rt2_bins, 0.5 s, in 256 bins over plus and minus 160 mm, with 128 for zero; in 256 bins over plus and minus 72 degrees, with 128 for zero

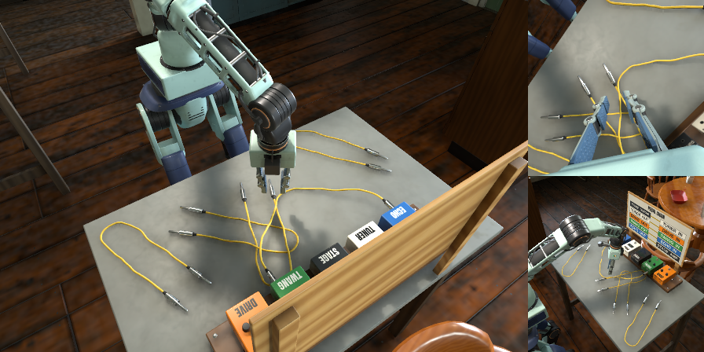R 536 -17 95, -14 10 -99, 59 80 0, 34. Base. Camera 1004 -338 769, -56 35 -75, 55 83 -2

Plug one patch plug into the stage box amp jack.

0 105 146 110 128 128 147 192 128 128 128
